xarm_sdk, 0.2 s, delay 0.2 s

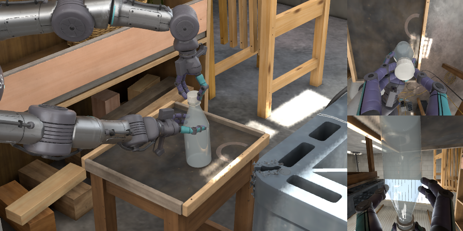R 500 150 597, 81 55 -23, -57 82 -6, 47, tips 0 -31 96, 8 29 97, -8 25 97. L 500 148 670, 13 2 -99, 74 -66 9, 21, tips 0 16 95, 8 -17 96, -8 -15 96. Camera 384 -978 1261, 6 87 -49, 100 -7 0
right.set_servo_cartesian([499.5, 150.3, 596.6, -165.2, 76.2, -130.6])
right.set_gripper_position(478)
right.move_thumb(0.0, -31.1, 95.9)
right.move_index(7.6, 29.0, 96.8)
right.move_middle(-7.6, 25.1, 96.9)
left.set_servo_cartesian([499.6, 148.3, 669.7, 175.1, -5.7, 48.7])
left.set_gripper_position(215)
left.move_thumb(0.0, 16.2, 95.1)
left.move_index(7.6, -17.2, 96.0)
left.move_middle(-7.6, -15.1, 95.7)

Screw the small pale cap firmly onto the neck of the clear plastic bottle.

right.set_servo_cartesian([499.4, 150.6, 596.8, -166.1, 76.2, -131.5])
right.set_gripper_position(323)
right.move_thumb(0.0, -11.0, 92.8)
right.move_index(7.6, 12.0, 93.8)
right.move_middle(-7.6, 11.1, 93.9)
left.set_servo_cartesian([499.1, 148.2, 666.5, 181.1, -7.8, -2.1])
left.set_gripper_position(63)
left.move_thumb(0.0, -13.0, 77.1)
left.move_index(7.6, 8.9, 82.9)
left.move_middle(-7.6, 8.0, 84.7)
